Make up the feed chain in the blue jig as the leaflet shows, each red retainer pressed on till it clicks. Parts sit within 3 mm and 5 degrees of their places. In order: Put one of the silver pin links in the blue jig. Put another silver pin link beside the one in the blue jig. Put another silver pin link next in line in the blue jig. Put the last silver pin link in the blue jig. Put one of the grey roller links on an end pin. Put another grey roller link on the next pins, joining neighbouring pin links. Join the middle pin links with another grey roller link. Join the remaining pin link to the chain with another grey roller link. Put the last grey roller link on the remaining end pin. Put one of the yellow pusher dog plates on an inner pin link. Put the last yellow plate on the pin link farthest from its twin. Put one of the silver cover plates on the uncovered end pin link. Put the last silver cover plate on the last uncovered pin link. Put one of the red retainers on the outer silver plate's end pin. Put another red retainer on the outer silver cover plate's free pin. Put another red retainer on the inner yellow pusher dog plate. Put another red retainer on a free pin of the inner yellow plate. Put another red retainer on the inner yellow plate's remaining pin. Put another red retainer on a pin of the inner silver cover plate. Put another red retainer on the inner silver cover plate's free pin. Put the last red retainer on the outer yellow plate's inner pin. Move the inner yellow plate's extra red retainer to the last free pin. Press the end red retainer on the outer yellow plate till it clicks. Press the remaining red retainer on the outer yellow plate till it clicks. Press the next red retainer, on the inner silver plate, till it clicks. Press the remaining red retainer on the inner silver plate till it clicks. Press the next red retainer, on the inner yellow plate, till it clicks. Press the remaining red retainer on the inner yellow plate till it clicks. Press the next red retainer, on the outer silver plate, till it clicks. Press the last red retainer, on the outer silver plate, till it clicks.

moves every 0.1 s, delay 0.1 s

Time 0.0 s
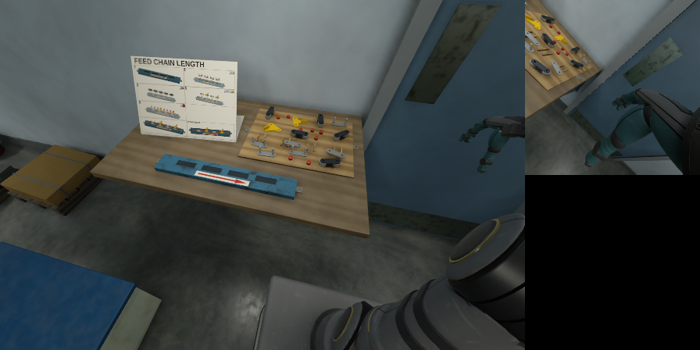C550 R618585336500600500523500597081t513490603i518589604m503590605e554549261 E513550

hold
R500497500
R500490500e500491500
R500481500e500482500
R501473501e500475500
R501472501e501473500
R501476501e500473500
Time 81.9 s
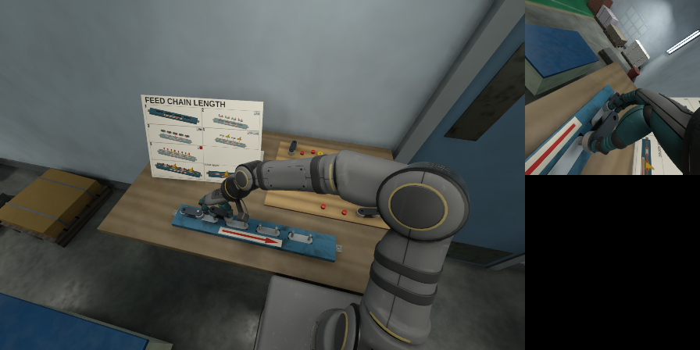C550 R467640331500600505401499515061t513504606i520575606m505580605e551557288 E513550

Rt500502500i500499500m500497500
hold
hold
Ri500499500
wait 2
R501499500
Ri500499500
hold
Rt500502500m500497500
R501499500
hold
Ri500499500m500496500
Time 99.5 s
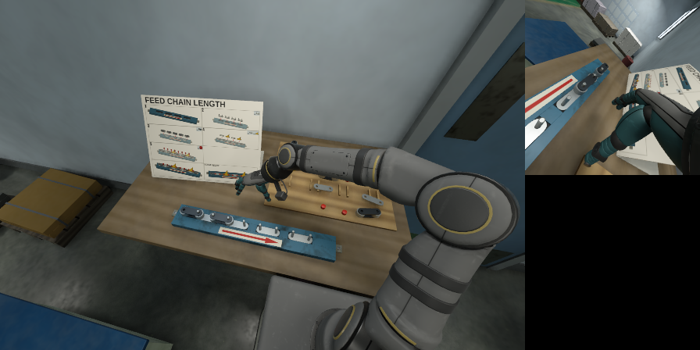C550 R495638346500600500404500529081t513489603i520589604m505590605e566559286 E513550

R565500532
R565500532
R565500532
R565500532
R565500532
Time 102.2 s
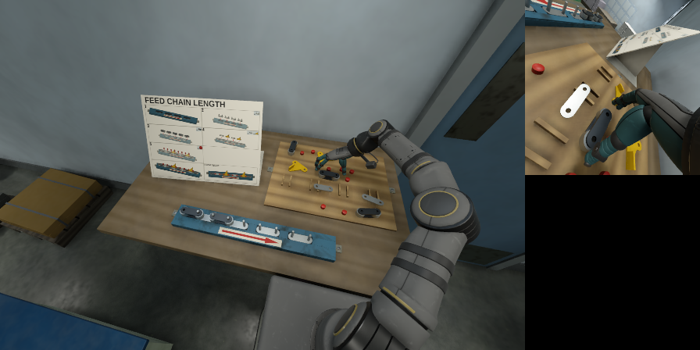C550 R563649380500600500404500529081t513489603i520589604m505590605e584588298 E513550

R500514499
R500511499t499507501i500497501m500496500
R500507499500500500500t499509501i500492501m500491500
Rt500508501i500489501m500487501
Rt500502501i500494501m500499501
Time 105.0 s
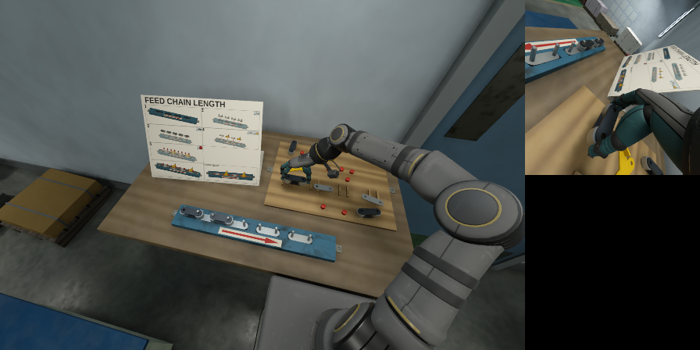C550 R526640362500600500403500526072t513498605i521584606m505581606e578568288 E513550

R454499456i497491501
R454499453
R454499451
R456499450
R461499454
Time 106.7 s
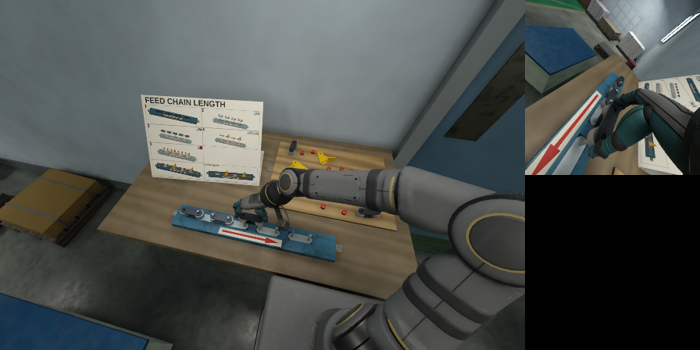C550 R492640326500600500403500526072t512498605i519584606m505581606e566553275 E513550

R501503500502501500500
R502505500
R502506500502501500500
R501507500
R501507500
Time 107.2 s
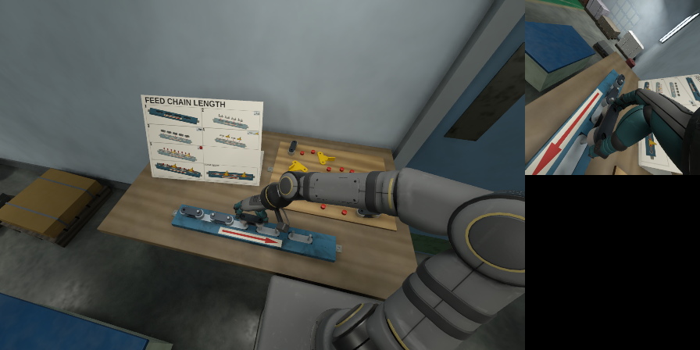C550 R492642326500600502404499527072t512498605i520584606m505581606e566554275 E513550

R500506500
R501506500
R501506500
R501506500
R501506500
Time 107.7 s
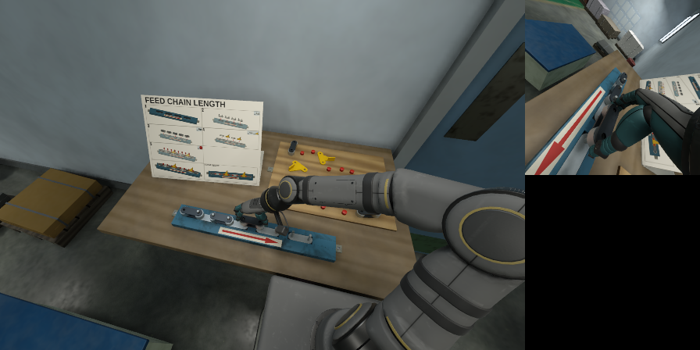C550 R492645326500600502404499527072t512498605i520584606m505581606e566554277 E513550

R501506500
R501507500
R501507500
R501507500
R501506500
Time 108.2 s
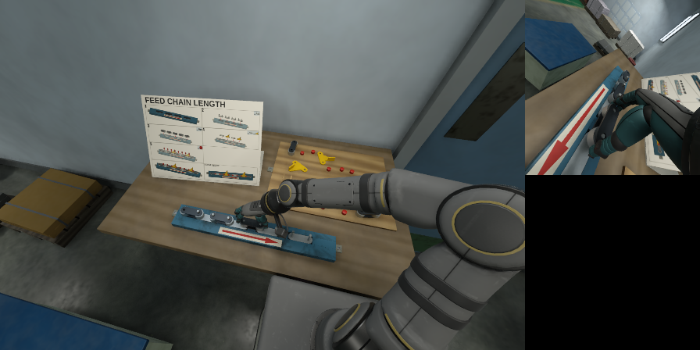C550 R492648326500600502404499527072t512498605i520584606m505581606e566555279 E513550

R501504500
R501503501
hold
hold
hold
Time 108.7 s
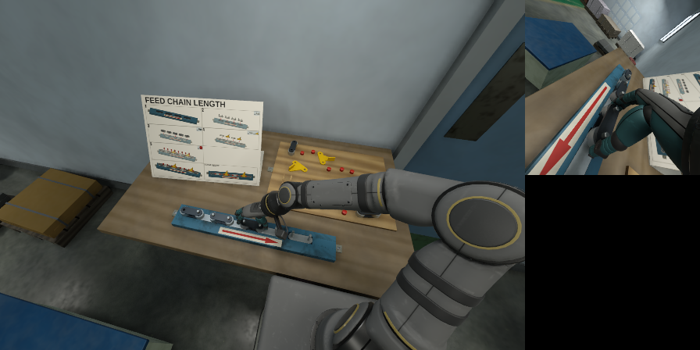C550 R492650326500600502404499527072t512498605i520584606m505581606e566556281 E513550

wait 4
R501501500t501508501i499494501m500497500
Rt500502500i500499500m500499500
Rt500499500i500501500m500501500
Rt500499500i500501500m500502500
Rt500498500i500502500m500502500
Rt500498500i500502499m500503500
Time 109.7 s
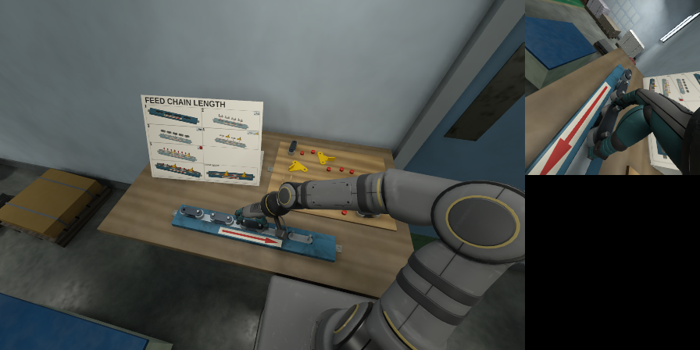C550 R492651326500600502404499527076t513496605i520587605m505583606e566556281 E513550

Rt500498500m500503500
Rt500498500m500503500
R501498500t500498500
R501494500i500503499
R501486500t500497499m500503500
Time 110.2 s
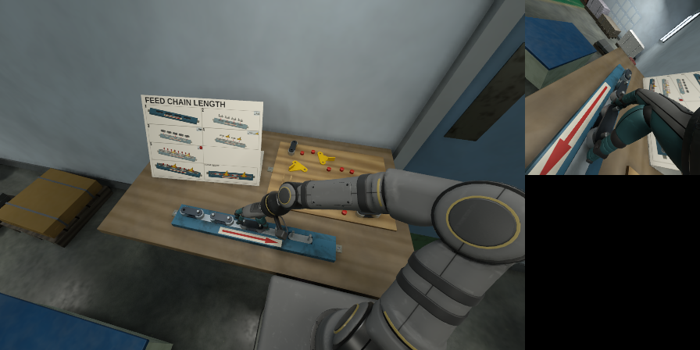C550 R492650326500600502404499527081t512493604i520586605m505586606e566556281 E513550

R501476501i500504499
R502469503500501500500i500502499
R504464506499503500500
R507463514499507501500
R511463523498511501500
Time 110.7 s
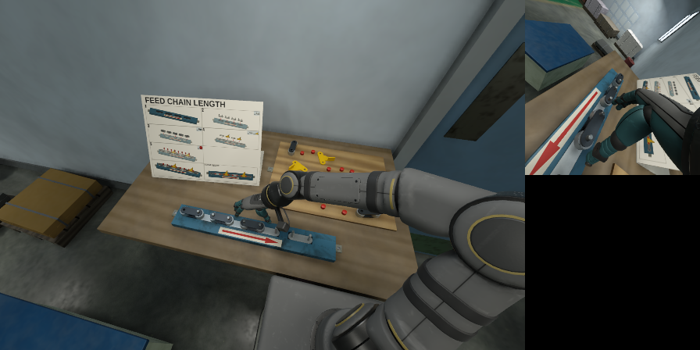C550 R493638328500600502405499530081t512490603i520589604m505589606e566552272 E513550

R515468534497517502500
R520475544496522502500
R523484552496526502500
R525491556496528502500
R526496557496529503500
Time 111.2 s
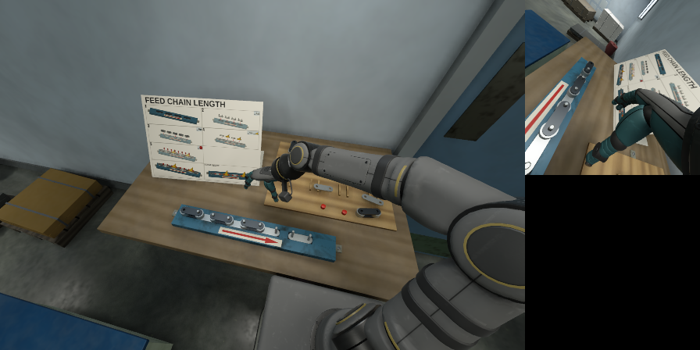C550 R500628344497600497416499555081t512490603i520589604m505589606e562551271 E513550

R527499557497529503500
R527500557497529504500
R527500557498529504500
R526500557498529504500
R526500557498529504500
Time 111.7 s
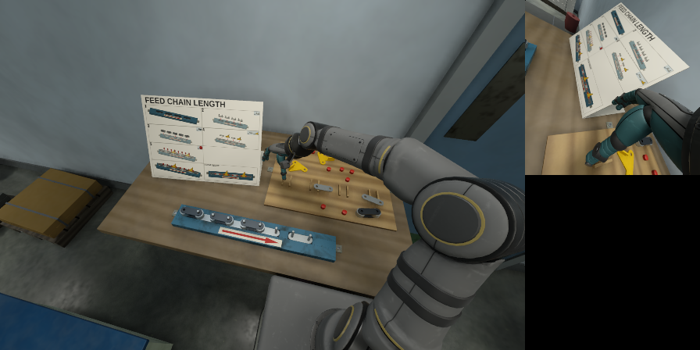C550 R511627370489599494449500586081t512490603i520589604m505589606e558555282 E513550

R526501557498529504500
R527503557499529504500
R527509556500529504500
R526517556500529504500
R526526556500529505500
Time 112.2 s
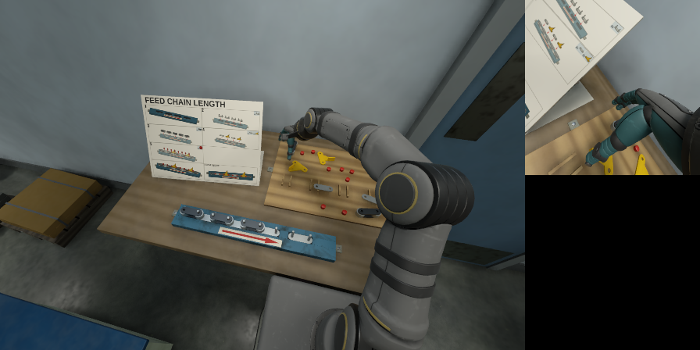C550 R522630393481598498489500599081t512490603i520589604m505589606e553563295 E513550

R525533555500529505500
R524537551501527504500
R521538545502524503500
R516533535502519502500
R512526525502514502500
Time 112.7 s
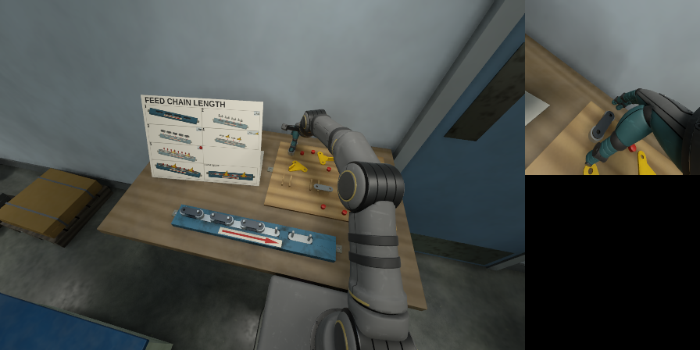C550 R531643414476597505526501597081t512490603i520589604m505589606e546580309 E513550

R507517515501509501500
hold
hold
hold
R501500500
